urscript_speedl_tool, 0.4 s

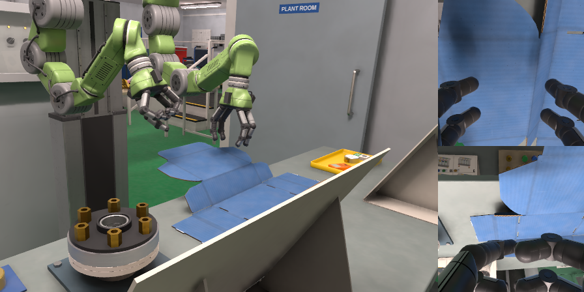R -128 196 862, 43 86 -26, 63 -8 78, 0, tips 0 0 147, 18 11 108, -18 11 109, -18 -11 108. L 46 253 984, -9 99 -11, 76 0 -65, 69, tips 18 43 147, 18 -42 147, -18 -42 147, -18 42 147. Base. Camera 1269, 1 27 96, 100 -5 0

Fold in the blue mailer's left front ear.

speedl(in_tool([0.006, -0.001, -0.008, 0.00, -0.01, 0.00]), a=5) # right
rq_move(255) # right
set_thumb([0.000, 0.000, 0.000]) # right
set_index([0.000, 0.000, 0.000]) # right
set_middle([0.000, 0.000, 0.000]) # right
set_ring([0.000, 0.000, 0.000]) # right
speedl(in_tool([-0.002, -0.009, -0.004, -0.01, 0.00, 0.00]), a=5) # left
rq_move(113) # left
set_thumb([0.000, 0.000, 0.000]) # left
set_index([0.000, -0.015, 0.000]) # left
set_middle([0.000, -0.015, 0.000]) # left
set_ring([0.000, 0.012, 0.000]) # left
set_base([0.077, 0.011, -0.006])
